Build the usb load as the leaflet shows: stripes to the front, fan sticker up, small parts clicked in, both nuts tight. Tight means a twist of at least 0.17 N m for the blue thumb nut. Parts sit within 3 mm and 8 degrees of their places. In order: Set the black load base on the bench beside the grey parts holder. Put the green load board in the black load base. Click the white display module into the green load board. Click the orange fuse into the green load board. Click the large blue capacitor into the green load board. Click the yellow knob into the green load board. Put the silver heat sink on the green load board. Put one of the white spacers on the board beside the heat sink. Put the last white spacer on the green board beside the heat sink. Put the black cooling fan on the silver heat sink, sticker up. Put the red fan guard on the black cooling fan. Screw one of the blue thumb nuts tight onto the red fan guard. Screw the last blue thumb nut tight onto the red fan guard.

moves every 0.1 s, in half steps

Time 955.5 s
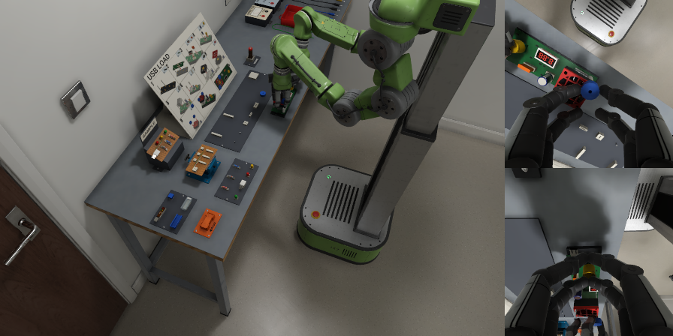C555 R542773557486593467593501463000t518493646i518506646m482505644r482492644e624728558 L526766522500600500515500401022t519520646i518482647m482484646r482517646e581727473

L499500502500504500500t500490497i500514495m500512496r500488496
L500500504500528500500t500489497i500514495m500510496r500490497
Rr500504500 L499500509500556500500t500488496i500515494m500507497r500493497
L503500515500590500500r500495498
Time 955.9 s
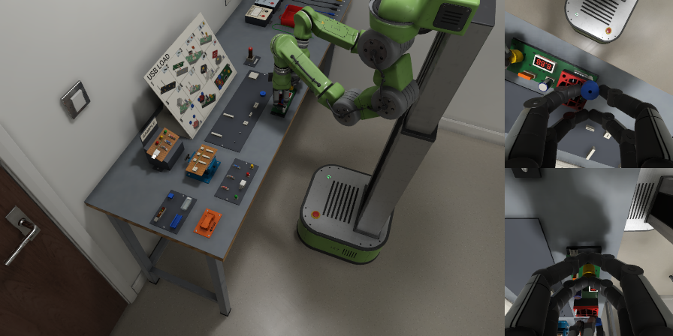C555 R542773557486593467593501463000t518493646i518506646m482505645r482492645e624728558 L526766523500600500496500400019t519518646i518484646m482494643r482507643e581726473

L506500517500612500500t500488496i500517494m500506498r500494498
L509500517500624500500
L511500516500628500500
L515500514500628500500
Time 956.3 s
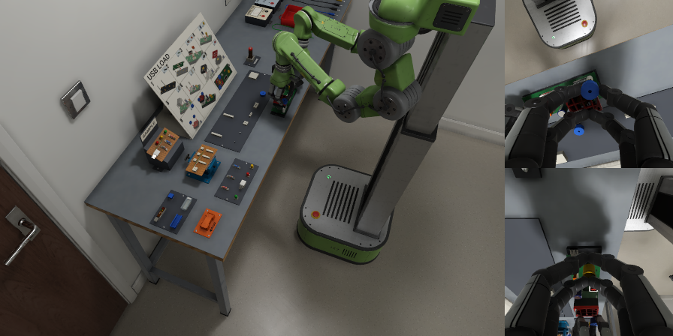C555 R542773557486593467593501463000t518493646i518506646m482505645r482492645e624728558 L528766526500600500423500436018t519518646i518484646m482494643r482506643e581722474

L518500508500626500500
L517500503500626500500
L518500501501628498500
L516500496500628500500
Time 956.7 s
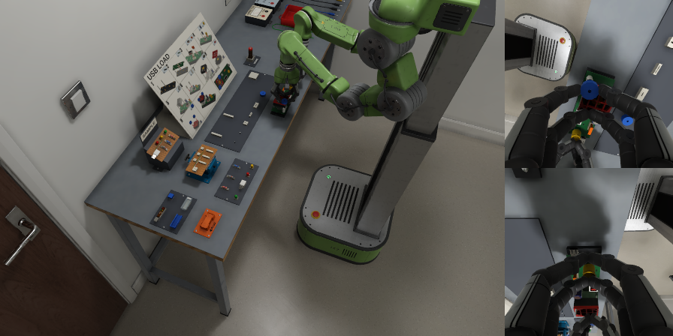C555 R542773557486593467593501463000t518493646i518506646m482505645r482492645e624728558 L532766527500600500402500520018t519518646i518484647m482494643r482506643e583719472

L516500493500628500500
L513500489500628500500
L511500485500628500500
L506500485501626498500e514492485
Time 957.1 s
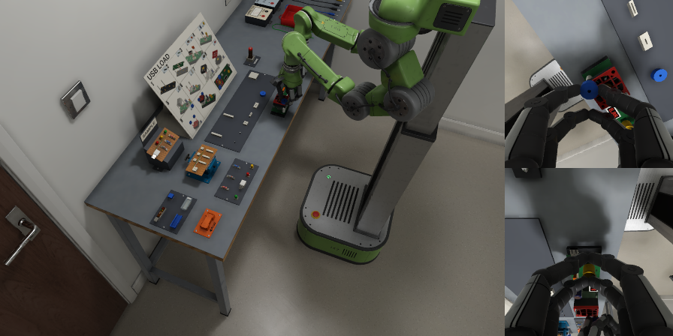C555 R542773557486593467593501463000t518493646i518506646m482505645r482492645e624728558 L535766524500600500455500589018t519517646i518483647m482494643r482506643e586715468

L503500483501626498500e509500489
L498500483500628500500e508504491
Rm500497500 L494500483500624500500e507502492
Rr500503500 L494500487500600500500e504506498
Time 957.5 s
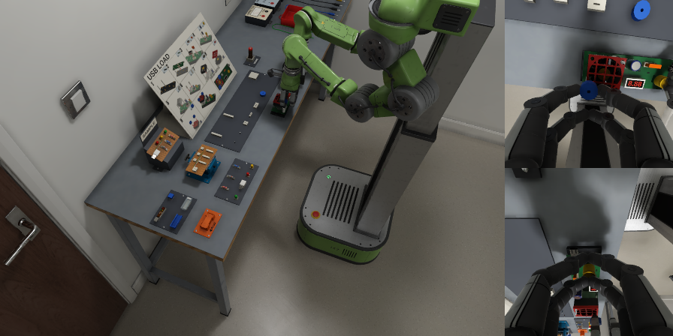C555 R542773557486593467593501463000t518493646i518506646m482505645r482492645e623729558 L535766520500600500540500592018t519517646i518483647m482494643r482506643e588715466

Re503496499 L492500493500572500500t499493497i501514495m500504498r500496498e501506498
L495502497500544500500t500497499i500505498m500501499r500499499
Rm500497499r500503499 Lt500501500i500499500m500499500r500501500
L502500504500482500500i500499500m500499500r500501500
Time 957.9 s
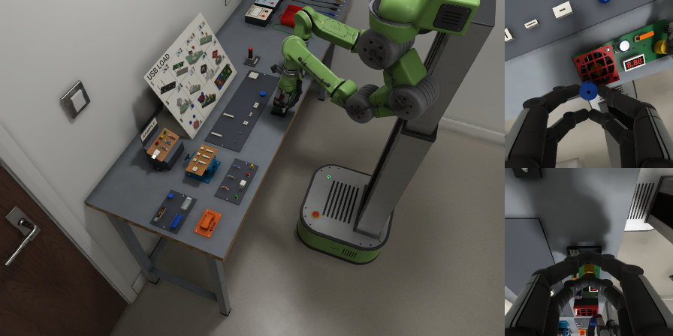C555 R542773557486593467593501463000t518493646i518506646m482505645r482492645e624728558 L534766519500600500570500572020t519518646i518481647m482493643r482507643e588715466

L505500507500446500500t500502500i500499500m500498500r500502500
L505500512500410500500t500503500i500499500m500498500r500502500
Rm500497500r500503500 L504502516500386500500t500505500i500496499m500492501r500508501
L502500520500376500500m500489502r500511502
